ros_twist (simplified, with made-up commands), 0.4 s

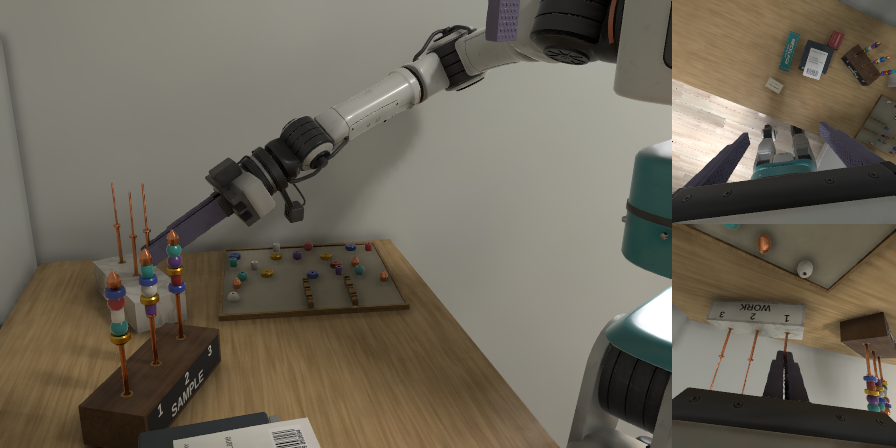R 410 -619 98, 83 -24 -50, 27 96 0, 4. L 370 -51 403, 0 0 -100, 0 -100 0, 128. Base. Camera 770 158 416, -63 -71 -32, -75 66 0

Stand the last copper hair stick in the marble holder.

right_twist: {linear: {x: 0.000, y: -0.002, z: -0.051}, angular: {x: 0.00, y: 0.00, z: 0.00}}
right_gripper: {position: 0.000}
left_twist: {linear: {x: 0.000, y: 0.000, z: 0.000}, angular: {x: 0.00, y: 0.00, z: 0.00}}
left_gripper: {position: 0.128}
cmd_vel: {linear: {x: 0.000, y: 0.000}, angular: {z: 0.000}}
